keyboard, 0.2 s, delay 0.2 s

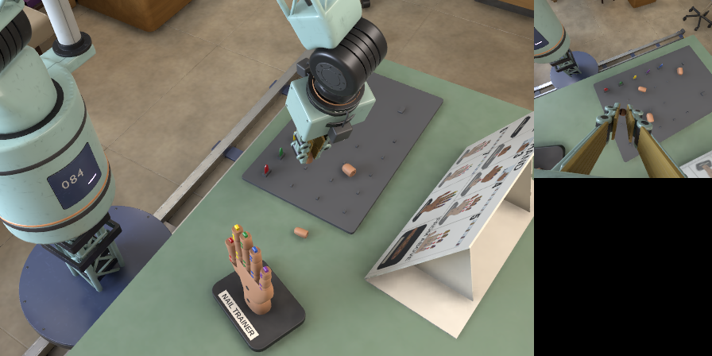R 45 838 746, -14 94 32, 92 0 40, 16. Base. Camera 968, -4 78 63, 100 5 0

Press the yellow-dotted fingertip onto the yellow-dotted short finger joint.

> x7 B 0 -44 0.0
